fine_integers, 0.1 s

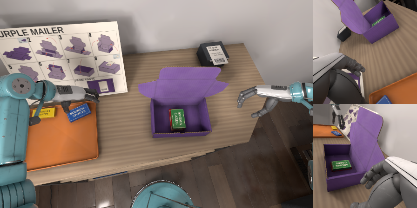R 461 -260 162, -29 31 -91, 72 69 0, 42, tips 16 18 124, 21 75 125, 4 75 125. L 532 349 101, 2 0 -100, -38 92 -1, 96, tips 15 9 124, 21 -103 125, 4 -103 125. Base. Camera 261 140 694, 40 -11 -91, -8 -99 8
46057,-26038,16189,-10726,-25107,-2395,4226,1552,1803,12399,2105,7520,12494,406,7537,12516,53219,34887,10089,-6099,30649,-63,9600,1472,914,12361,2101,-10305,12489,368,-10331,12525,0,0,0

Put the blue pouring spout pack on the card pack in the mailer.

46060,-26046,16185,-10723,-25105,-2391,4214,1532,1782,12398,2101,7526,12491,409,7555,12521,54293,38710,7589,-7067,30604,118,9554,1484,892,12342,2092,-10314,12470,373,-10353,12523,-3,-12,1
